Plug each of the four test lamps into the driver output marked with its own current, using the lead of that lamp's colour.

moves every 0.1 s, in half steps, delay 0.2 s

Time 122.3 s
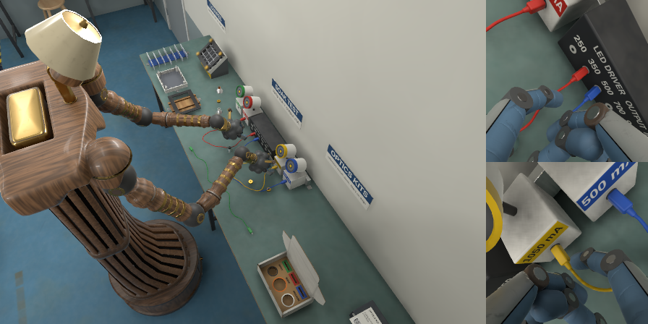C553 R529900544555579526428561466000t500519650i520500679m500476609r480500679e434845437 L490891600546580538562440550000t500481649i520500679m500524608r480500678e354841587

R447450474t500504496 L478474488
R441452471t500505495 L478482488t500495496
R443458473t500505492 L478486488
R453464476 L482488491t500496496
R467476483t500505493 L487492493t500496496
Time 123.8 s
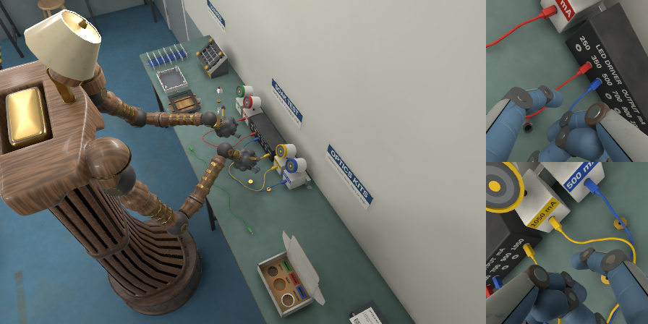C553 R507885537555580526428560466000t500519651i520500679m500476609r480500679e412853434 L479884598546580539563440550000t500481650i520500679m500524608r480500678e343842589

Rt500505493 Lt500496496 B467543501
Lt500495495 B469541501
Lt500494493 B474534500
Rt500505495 Lt500494492 B483524500
Rt500505496 B493511500
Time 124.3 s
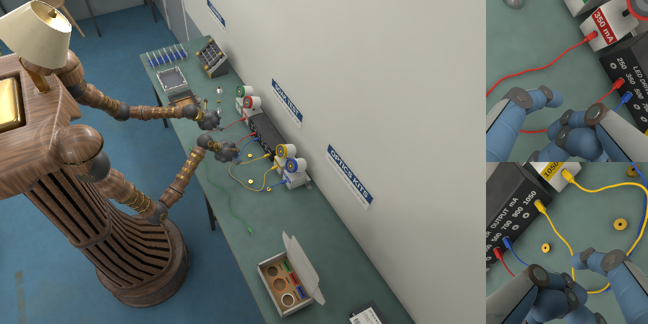C553 R479883552555579525428561466000t500519649i520500679m500476609r480500679e388853447 L451884613546580538562440551000t500481650i520500679m500524609r480500678e319842602

R506502493 Lt500495494
Rt500505496
Rt500505496
Lt500495496
Rt500505492
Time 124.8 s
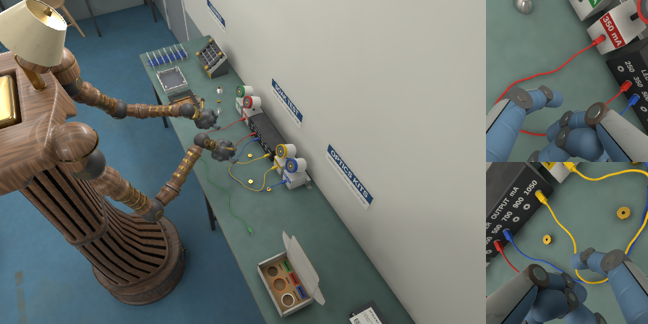C553 R480885551554580526428560466000t500519651i520500679m500476609r480500679e386853448 L452884613546580538562440550000t500481649i520500679m500524608r480500678e317842603

Rt500505492 Lt500496496
Lt500496496
Rt500505494
Rt500505495 Lt500495493
Lt500494492
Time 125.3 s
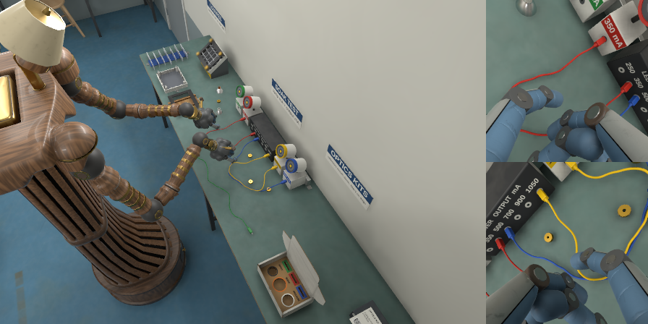C553 R479884552555580526428560466000t500519649i520500679m500476609r480500679e386853449 L450884614546580538562440551000t500482651i520500679m500524609r480500678e316842604

R498498491500504500500t500505496 L495498495500496500500
R498500483500508502500 L492500492498492501500
R502502468499514504500t500505496 L487500484495486503500
R506502452500522506500t500504496 L483502479493478502500t500495495
R507504440500528508500t500505495 L478504472491470504500
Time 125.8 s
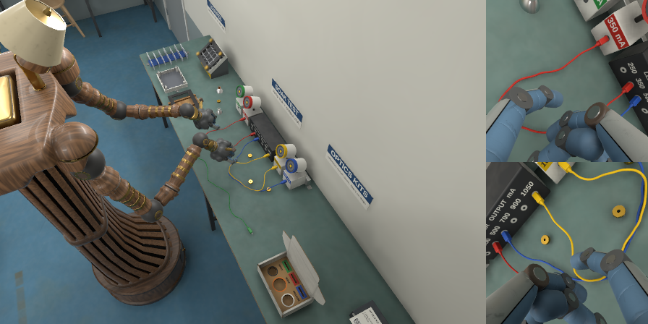C553 R479884549555581522425559470000t500519651i520500679m500476609r480500679e385853448 L449884612543581539560442555000t500481649i520500679m500524608r480500678e317843602

R508506430498534508500t500505492 L476506465490464506500t500495496
R509506426498536508500t500506492 L476506465493462504500t500496496
R509508426499536506500 L475506467495462505500t500496496
R509508426497538503500t500505494 L473506468495462505500t500495495
R508506428495538503500 L473506466497462503500t500494493
